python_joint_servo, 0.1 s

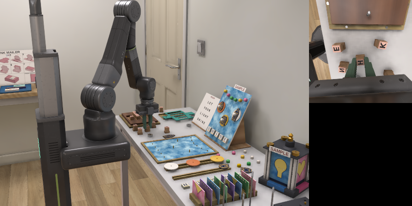R joints -36 38 124 0 18 121, 332 117 30, 0 0 -100, 100 9 0, 19. Torso joints 463. Base. Camera -217 -1478 653, 33 90 -28, 94 -35 -1
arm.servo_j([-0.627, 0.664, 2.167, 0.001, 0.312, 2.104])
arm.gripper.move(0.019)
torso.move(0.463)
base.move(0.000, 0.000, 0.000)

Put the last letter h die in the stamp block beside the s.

arm.servo_j([-0.628, 0.605, 2.163, 0.000, 0.374, 2.105])
arm.gripper.move(0.000)
